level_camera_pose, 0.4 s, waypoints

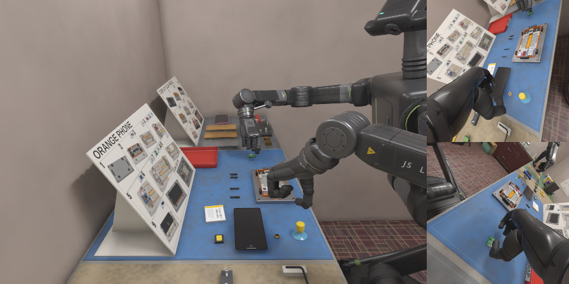R 140 447 997, 0 100 -1, 16 -1 -99, 17, tips 17 24 107, 17 69 108, 6 44 74, -10 40 66, -21 39 60. L 153 363 521, 0 100 0, 67 0 -74, 14, tips 17 -26 106, 17 -67 107, 6 -44 74, -10 -40 66, -22 -39 60. Base. Camera 470, -2 37 93, 100 5 0
R535612499500600499516499401017t500500500i500500500m500500500r500500500l500500500 L538591380500600500567500426014t500500500i500500500m500500500r500500500l500500500 B500500500

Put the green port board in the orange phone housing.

R535614503500600500516500401018i500501500m501500500r500500499 L538591380500600501566501425015i500501500m500500499r500500499l500500499 B500499500
